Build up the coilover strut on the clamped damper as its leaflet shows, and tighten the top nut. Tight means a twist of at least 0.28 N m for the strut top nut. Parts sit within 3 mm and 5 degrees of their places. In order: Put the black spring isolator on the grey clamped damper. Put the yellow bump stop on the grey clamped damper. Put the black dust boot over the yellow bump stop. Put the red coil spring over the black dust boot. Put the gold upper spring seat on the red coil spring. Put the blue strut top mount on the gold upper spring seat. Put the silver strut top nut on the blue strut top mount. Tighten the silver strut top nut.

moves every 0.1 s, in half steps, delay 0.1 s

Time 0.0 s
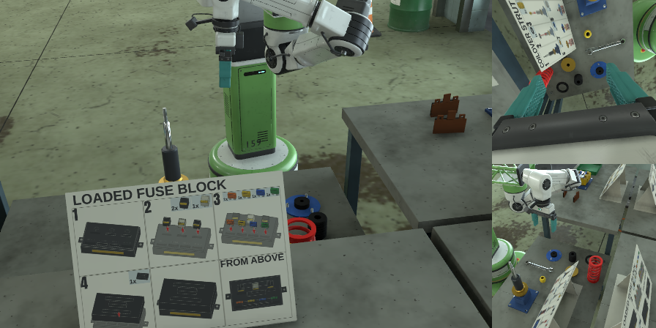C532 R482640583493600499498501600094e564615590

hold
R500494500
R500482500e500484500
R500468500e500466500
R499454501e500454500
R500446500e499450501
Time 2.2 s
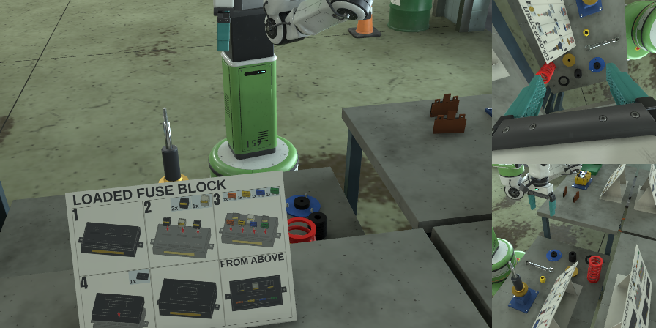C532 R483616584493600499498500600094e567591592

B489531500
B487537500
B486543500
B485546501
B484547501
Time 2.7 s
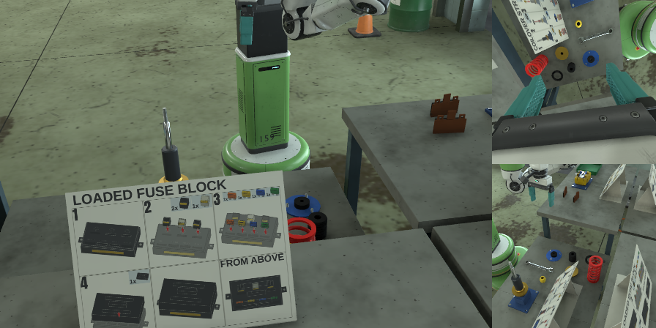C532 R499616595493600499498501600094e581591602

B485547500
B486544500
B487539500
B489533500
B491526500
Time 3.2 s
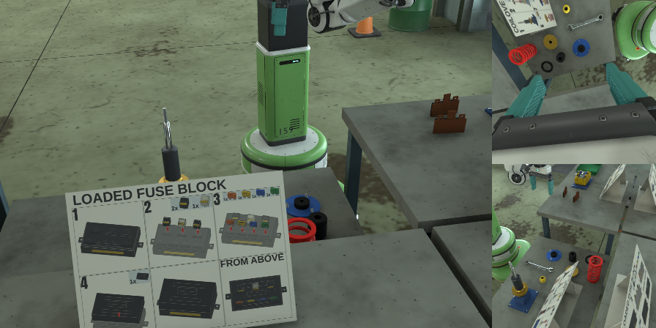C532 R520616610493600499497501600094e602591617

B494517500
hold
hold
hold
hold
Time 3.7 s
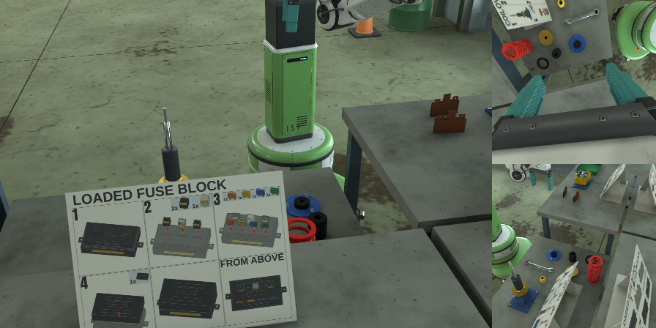C532 R526616615493600499498501600094e609591622

hold
hold
R490510496500492503500
R477524489501484504500
R468542481500476508500
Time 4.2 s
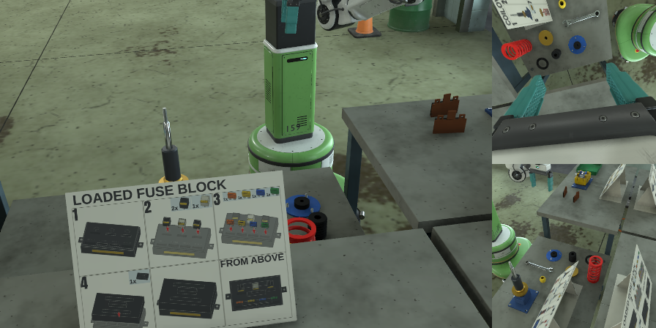C532 R525617614492600499494500600094e609591622

R461554477499470510500
R461560471497466511500
R461562469497464511500
R466564466494464511500
R468566464494464511500
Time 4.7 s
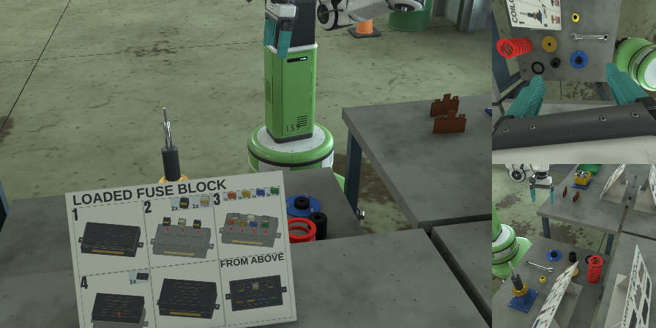C532 R515632607484599494465500594094e607596619

R472568463494464511500
R476568462493462513500e499534487
R482568462491462511500
R486570460491464511500
R490570459490464510500
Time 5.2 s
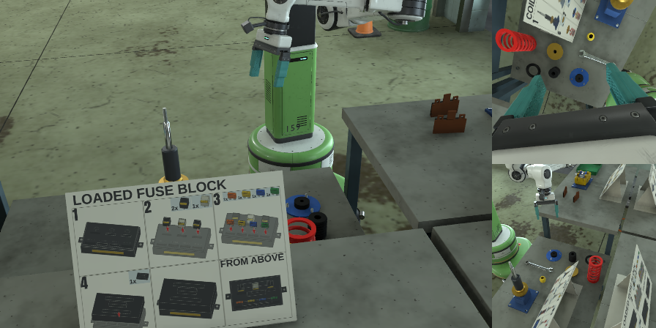C532 R509651597479596482436500577094e606603616

R496570456491464508500
R500570458490464507500
R506570458490464507500
R510568459487464507500
R514568458487462507500
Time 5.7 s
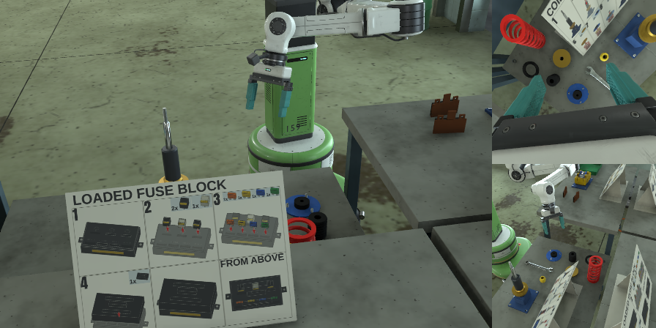C532 R509671584481592466413500549094e605614612

R517568458489462506500
R523566458489464503500
R527564459489464503500
R530564459487464504500
R531566461487464501500
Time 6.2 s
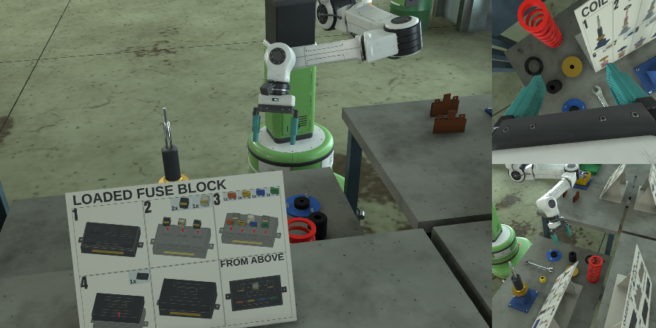C532 R515689573492588453401500517094e604628610

R534564463487464501500
R537562463487464501500
R540560464487464498500
R541560465489464497500
R543560466487464498500
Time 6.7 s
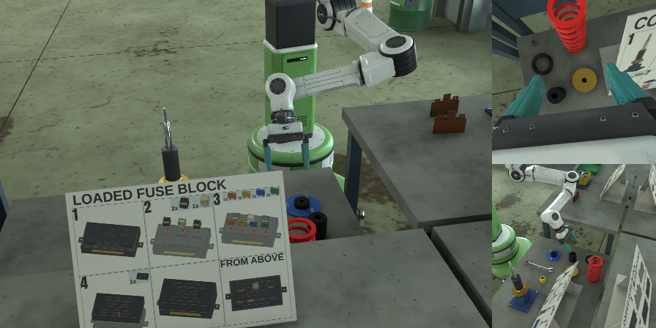C532 R524705564508583444401500486094e603638610

R547562468487464498500
R548560469487464496500
R547558471489464494500e479538501
R547558473490464496500
R550560473489464494500
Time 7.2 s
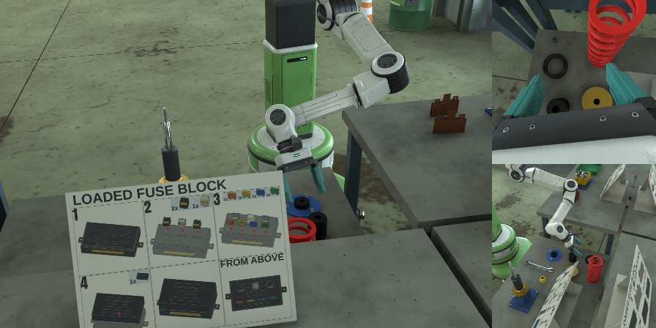C532 R538723555532576443413500451094e597653611

R548560475490464493500
R548560478490464493500
R548560481490464493500
R547562482492464491500
R543562483492464491500
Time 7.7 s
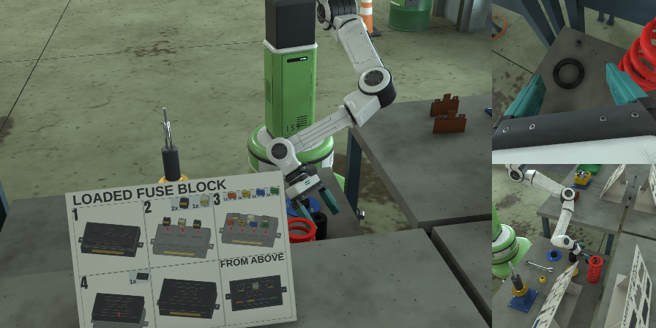C532 R549738549553569450431500427094e591663612

R540562486493466493500
R534558489494470491500
R524546493496476493500
R516532496497484497500
R507516499499492499500
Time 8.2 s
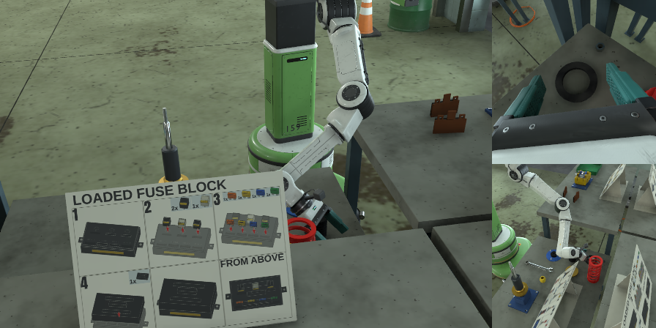C532 R558753546570562464454500411094e576675616

hold
R497498500500500500500
R500498500
hold
hold
hold
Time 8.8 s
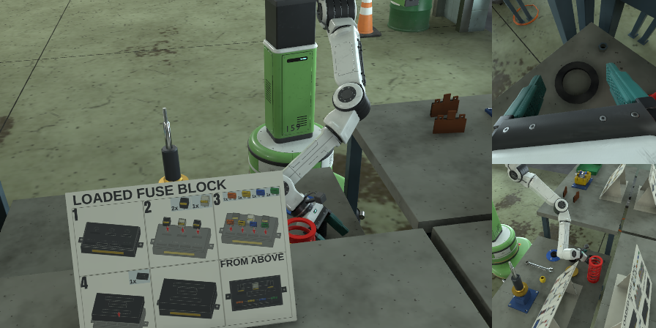C532 R559754546571562465456500410094e574676616

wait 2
R503518500
R506536500
R506550500
R507550499
R509540497
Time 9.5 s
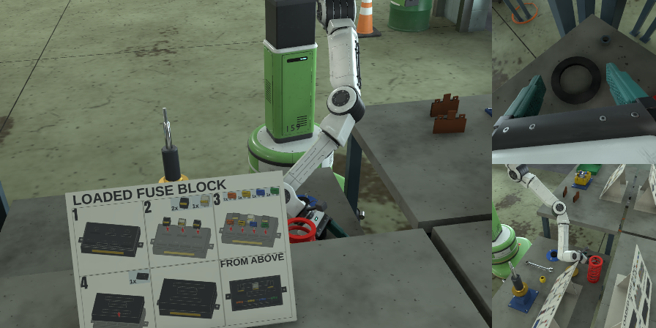C532 R560763546571562465456500410094e568681619

R513524496
R516514493
R517508492
R517502492
R516500493
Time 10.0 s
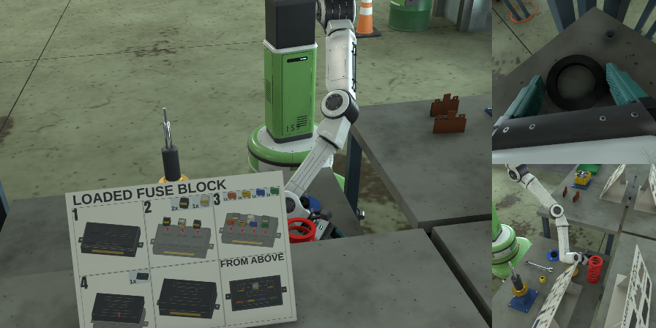C532 R564767545571562465456500410094e566684621

R509498494
R503498497
hold
R500500500500500500493
hold
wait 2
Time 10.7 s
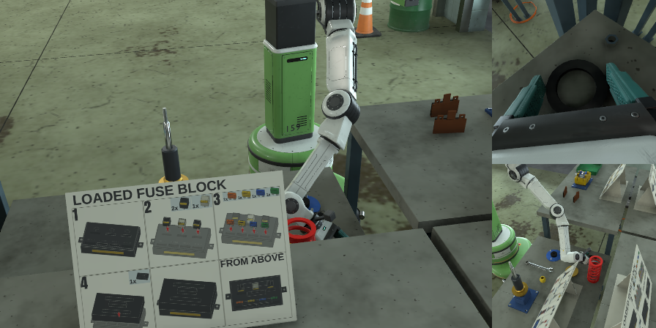C532 R566767544571562465456500410093e567684621

hold
hold
hold
hold
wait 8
R500480500
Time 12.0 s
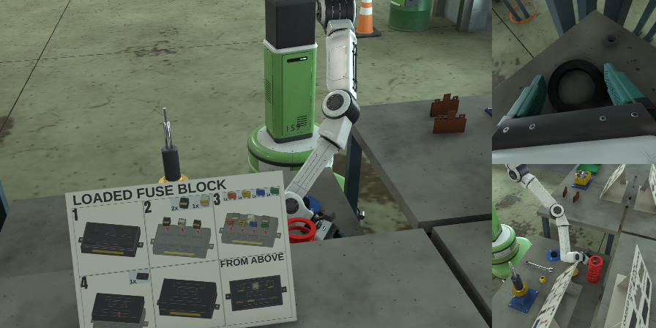C532 R566767544571562465456500410088e567684621

R500456500
R500436500500506500500
R496426501500512500500e569450474
R489412503500516500500
R479400504501520499500
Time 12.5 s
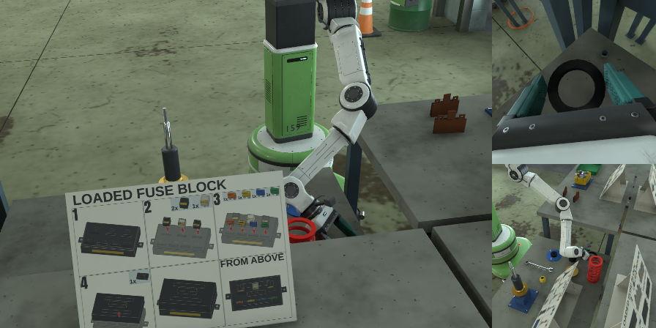C532 R564750544568562460449500414088e582673615

R469396508501522499500
R460398511500522500500
R449402514500522500500e523440483
R443406517500522500500e504422476
R435412519501522499500e490422476
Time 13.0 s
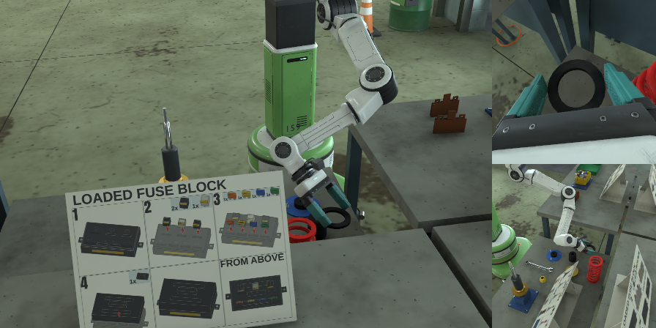C532 R553724547557562446432499427088e591656610

R429418522501522499500e485436482
R422424526500522500500e475432483
R421426528500522500500e468432484
R416430529500522500500e462440487
R414436532500522500500e453432490
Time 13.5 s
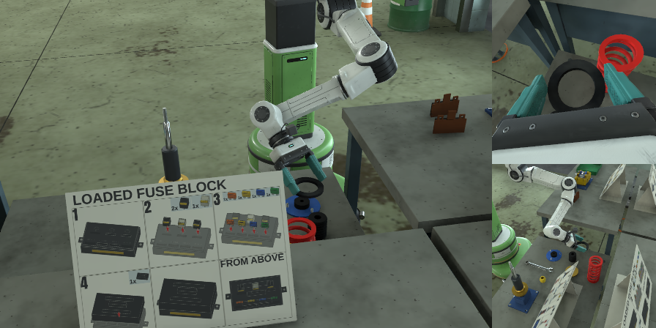C532 R535706553547562437420500440088e587641606

R412438533500522500500e451436493
R411440535500522500500e453452495
R409446536501522499500
R408448538500524500500
R406452539500524500500e446472502
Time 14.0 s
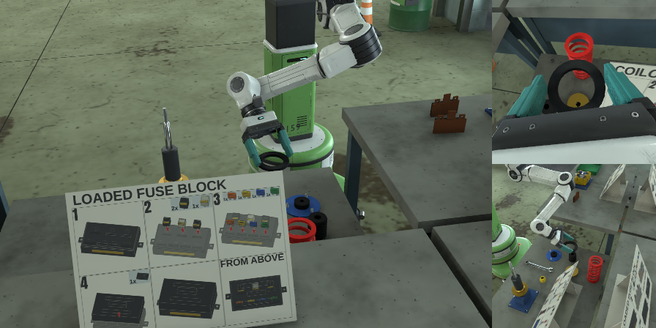C532 R508689563531562428408500461088e572626605

R405452540500522500500e435446508
R404454542500522500500e435446511
R405456543500522500500e439464512
R406460545500522500500e442478512
R403462547500524500500
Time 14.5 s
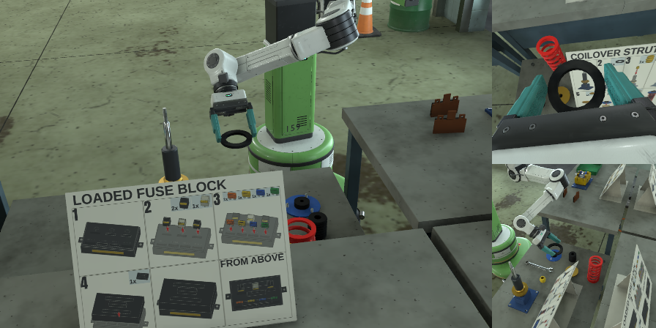C532 R483677574516562423402500480088e555616607

R405462549500524500500
R406466550500522500500
R406468553500522500500
R406470556500524500500
R406472559500524500500
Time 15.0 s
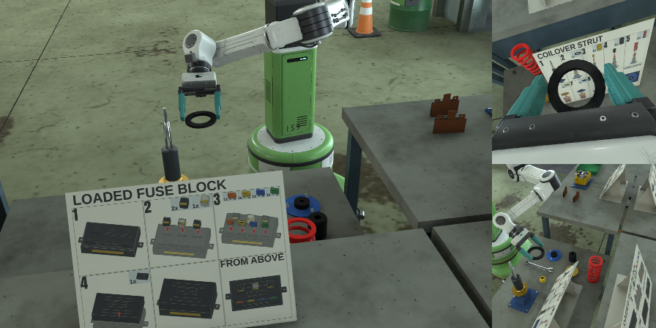C532 R460669587501562421400501499088e542613611

R409476562501522501500
R413482563499522501500e440492531
R420488559499520501500
R439496546500516500500
R460502531500510500500
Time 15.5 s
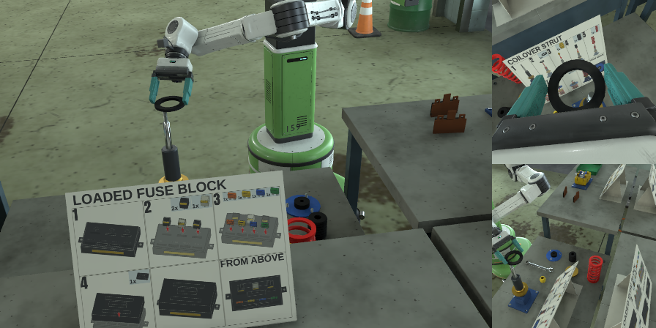C532 R437664603485562423402500520088e525612620

R479502515500506500500
R491500506
hold
hold
R501514501
R500530500
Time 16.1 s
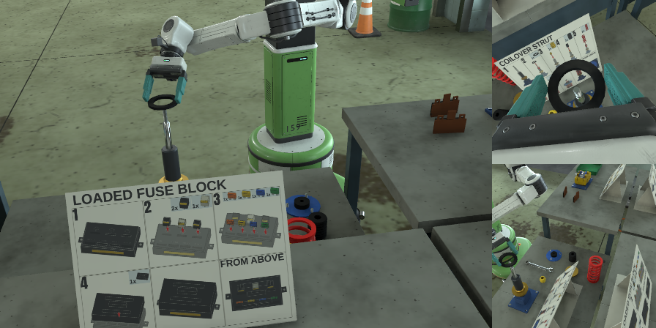C532 R434665605483562423403500522088e523613621

R499548501
R499560501
R500572500
R501578499
R500582500500500500497e493542501
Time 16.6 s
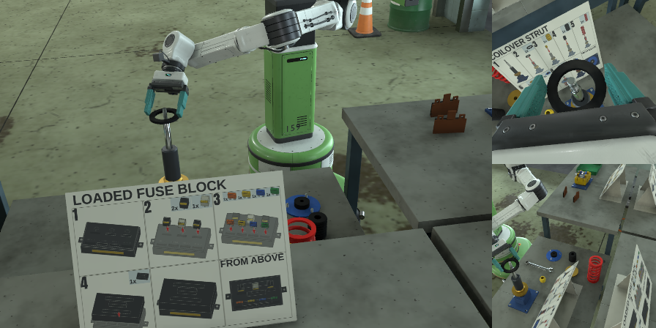C532 R433678605483562423402500522090e521621621

R500582500
R500580503
R500580500500502500504
R500582500
R500582500
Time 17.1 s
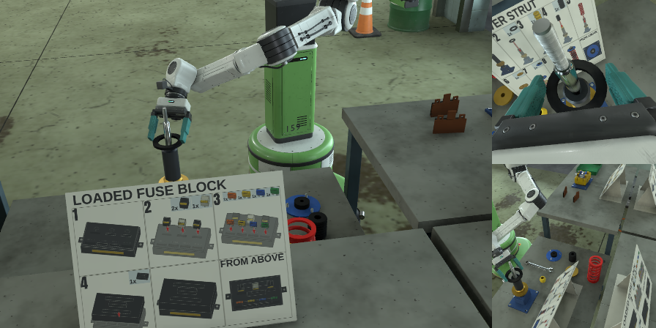C532 R434700605483562423403501522092e518634622

R500582503e489548514
R501582501500500503504e486546517
R500578500
R500572500
R500556500
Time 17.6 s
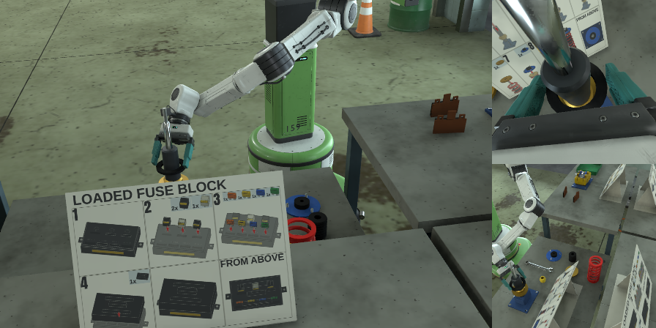C532 R434724605482561423403500522092e515650626

R501538501
R500528503
R499524501
R497514503
hold
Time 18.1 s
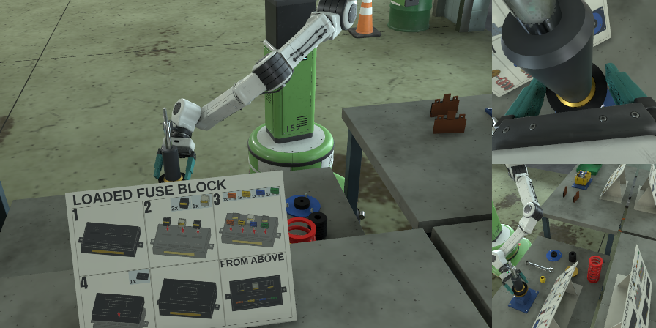C532 R434733605482561423403500522092e515655628

hold
R500500500500500500500
hold
hold
hold
R500500500
hold
hold
hold
R500500500500500500510
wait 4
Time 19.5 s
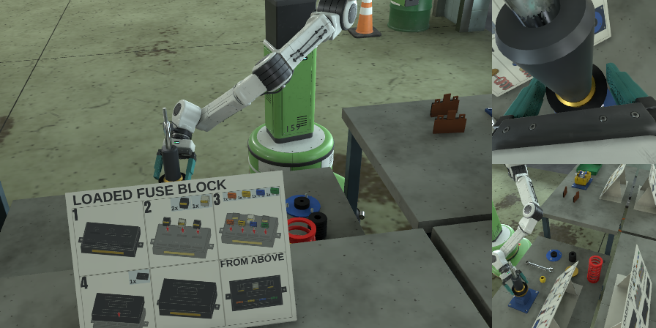C532 R434733605482561423402500522094e515655628

hold
hold
R500498500
hold
hold
R499498499501500499500
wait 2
R500498506
R504492524
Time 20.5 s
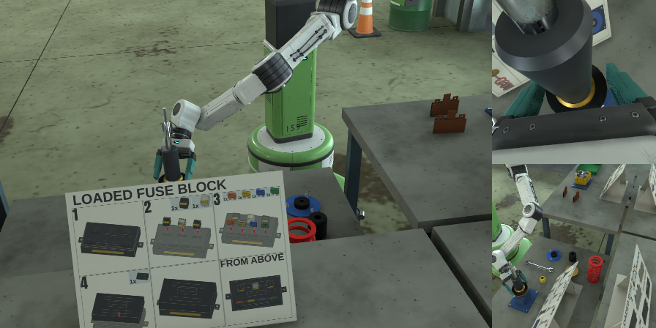C532 R434733605483562423402500522094e515654628

R510482547
R516472571503500500500
R525470585506500500500
R545484588511502497500e509488489
R565504577516502496484
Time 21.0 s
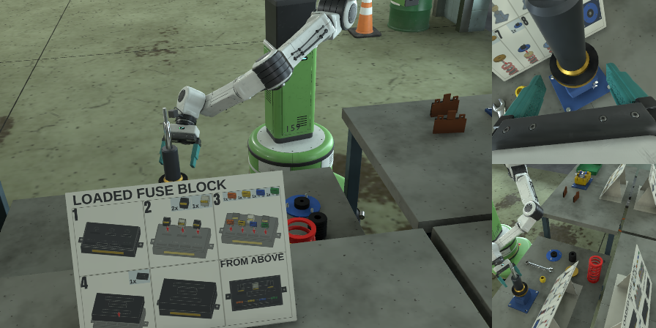C532 R440728624482565426403500523094e516652627

R583526544517502494500
R593544512517502494470
R596548478518502493500e582508453
R591548455520500494462e592498451
R581544437520500494500e594492455
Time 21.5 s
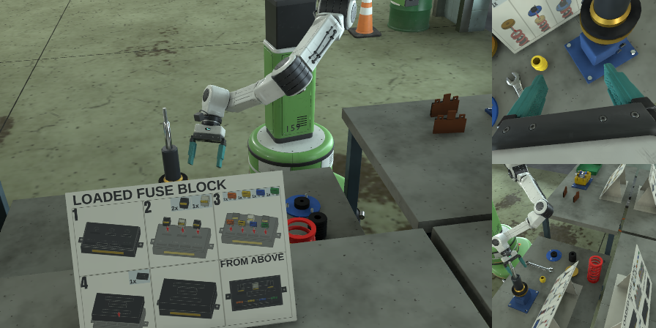C532 R463737625484577438403500525079e534654616

R573540428518502496500e592490462
R563534424517502494500e585488469
R553530425517502494500e572484476
R537526441513502496500e548490486
R521520459509502497500e527496493
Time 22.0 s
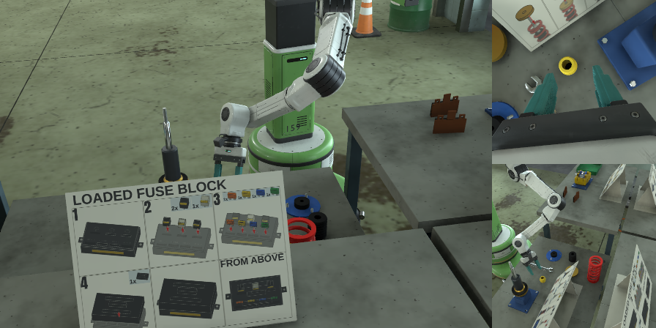C532 R478746606486586450404500527056e554651609

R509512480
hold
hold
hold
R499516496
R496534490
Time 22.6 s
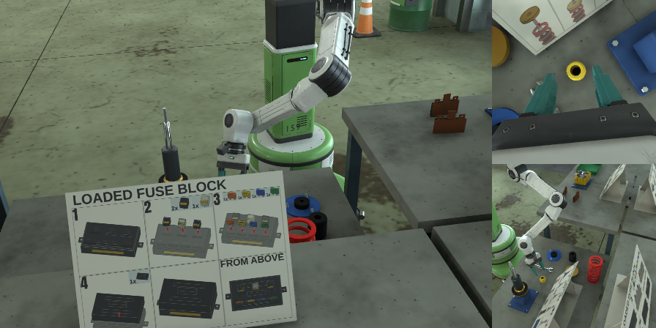C532 R479748603487587452404500527056e555652609

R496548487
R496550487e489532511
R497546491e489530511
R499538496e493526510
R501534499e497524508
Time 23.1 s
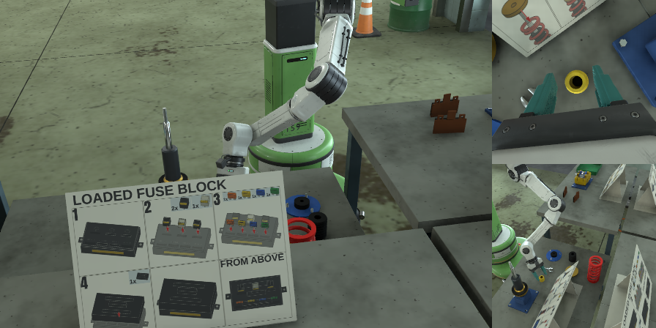C532 R478759601487587452404500527056e553658611

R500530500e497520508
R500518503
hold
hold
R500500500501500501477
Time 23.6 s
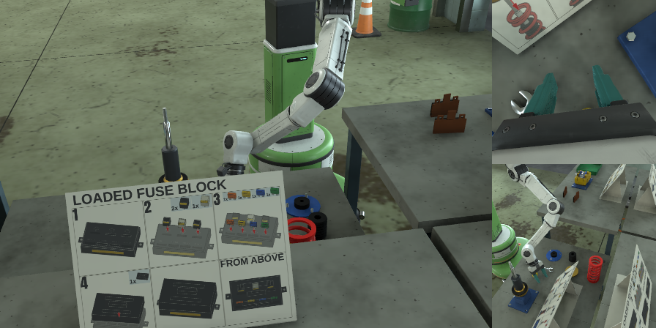C532 R478766601487587452404500527056e552663613

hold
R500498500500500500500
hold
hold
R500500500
